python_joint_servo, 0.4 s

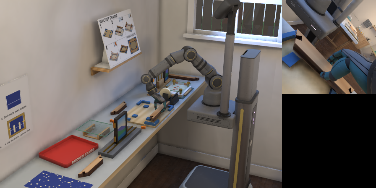R joints -37 37 4 87 18 83 -147, 322 282 54, 8 0 -100, -100 -2 -8, 30, tips 13 18 105, 18 60 105, 4 60 105. Torso joints 484. Base. Camera -640 2476 1102, 42 -83 -37, -89 -45 0
arm.servo_j([-0.650, 0.643, 0.064, 1.516, 0.310, 1.445, -2.562])
arm.gripper.move(0.030)
arm.move_thumb(0.013, 0.018, 0.105)
arm.move_index(0.018, 0.060, 0.105)
arm.move_middle(0.004, 0.060, 0.105)
torso.move(0.484)
base.move(0.000, 0.000, 0.000)

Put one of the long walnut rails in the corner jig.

arm.servo_j([-0.615, 0.645, 0.072, 1.544, 0.343, 1.429, -2.605])
arm.gripper.move(0.014)
arm.move_thumb(0.014, 0.033, 0.102)
arm.move_index(0.017, 0.050, 0.103)
arm.move_middle(0.004, 0.055, 0.104)
